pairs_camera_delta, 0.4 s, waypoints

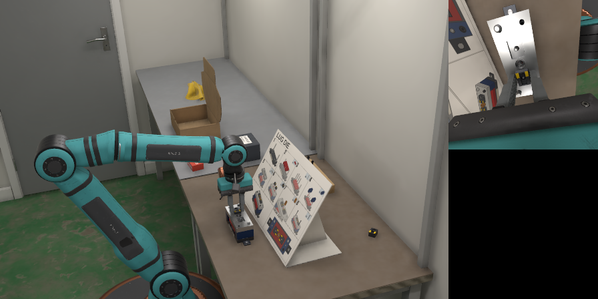R 43 202 1866, 7 89 46, -96 18 -21, 26. Base. Camera 1108, -6 -89 -46

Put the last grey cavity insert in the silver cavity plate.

position x=+1 y=-5 z=-3 grip=+16 | base forward=+0 left=+0 turn_left=+0.0
